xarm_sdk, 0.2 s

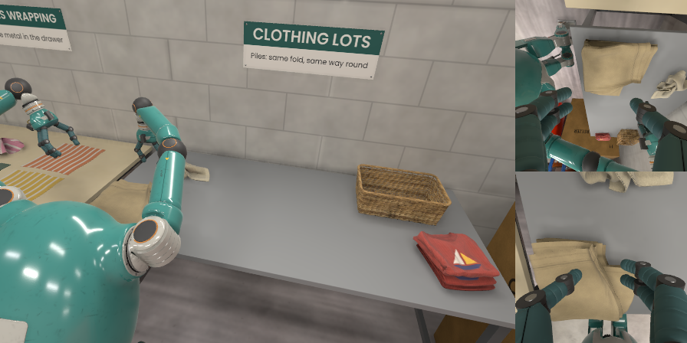R 582 79 187, 0 -1 -100, 10 -100 1, 52, tips 0 -35 145, 12 34 147, -12 34 147. L 399 301 300, 1 -50 -87, 100 1 0, 79, tips 0 49 145, 12 -47 146, -12 -48 146. Base. Camera -398 -597 828, 83 18 -52, 24 -97 4
right.set_servo_cartesian([582.3, 79.1, 187.4, 179.7, 0.1, 5.5])
right.set_gripper_position(351)
right.move_thumb(0.0, -35.0, 145.4)
right.move_index(11.5, 34.3, 146.8)
right.move_middle(-11.5, 34.1, 146.5)
left.set_servo_cartesian([398.6, 300.9, 300.1, -179.9, 29.9, 90.9])
left.set_gripper_position(533)
left.move_thumb(0.0, 48.6, 145.4)
left.move_index(11.5, -47.5, 146.3)
left.move_middle(-11.5, -47.7, 146.5)
base.move(0.0, 0.0, 0.0)

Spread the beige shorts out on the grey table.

right.set_servo_cartesian([582.9, 78.1, 187.2, 179.8, 0.1, 5.5])
right.set_gripper_position(355)
right.move_thumb(0.0, -35.1, 145.5)
right.move_index(11.5, 33.9, 146.9)
right.move_middle(-11.5, 34.4, 146.5)
left.set_servo_cartesian([399.2, 299.9, 300.2, -179.9, 29.8, 90.9])
left.set_gripper_position(535)
left.move_thumb(0.0, 48.9, 145.4)
left.move_index(11.5, -47.5, 146.2)
left.move_middle(-11.5, -47.9, 146.3)
base.move(-0.9, 8.4, 0.2)
